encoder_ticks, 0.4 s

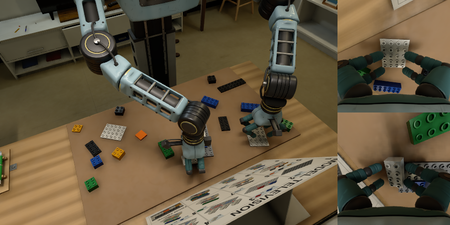R joints 67 15 -90 53 -105 72 58, 561 -113 20, 0 1 -100, -95 31 1, 41, tips 19 -29 113, 19 28 113, -19 28 113, -19 -28 113. L joints 72 18 -96 54 -97 71 -73, 569 141 35, 0 0 -100, -37 -93 0, 35, tips 19 26 110, 19 -26 110, -19 -26 110, -19 26 110. Torso joints 738. Base. Camera 879 -294 682, -62 22 -75, 39 92 -5
2811,2216,1030,2647,858,2870,2707,41,19,-29,113,19,28,113,-19,28,113,-19,-28,113,2868,2255,956,2665,939,2855,1212,35,19,26,110,19,-26,110,-19,-26,110,-19,26,110,738,0,0,2048

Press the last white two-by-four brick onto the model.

2813,2170,1039,2544,872,2865,2645,41,19,-29,113,19,29,113,-19,28,113,-19,-29,113,2866,2247,958,2648,942,2855,1204,36,19,26,110,19,-26,110,-19,-26,110,-19,26,110,738,0,0,2048
